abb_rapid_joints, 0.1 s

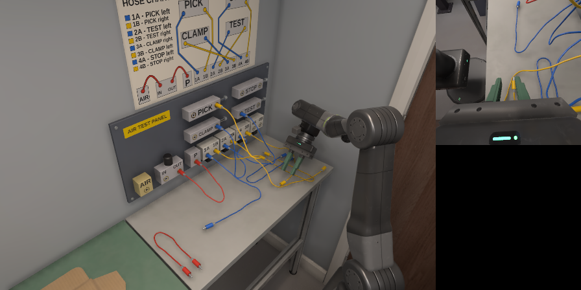R joints 31 30 72 32 99 -122, 465 -168 81, -1 62 -78, 100 1 -1, 29. Torso joints 219. Base. Camera 33 640 804, 58 -58 -57, -70 -71 0
MoveAbsJ [30.8,30.0,72.3,32.3,98.9,-122.0], vmax, fine, tool0;
g_MoveTo 28.5;
Set_torso [218.8];
Set_base [0.0,0.0,0.0];

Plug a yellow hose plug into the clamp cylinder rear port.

MoveAbsJ [30.2,32.1,72.7,32.4,95.9,-123.2], vmax, fine, tool0;
Set_base [0.2,0.0,0.0];
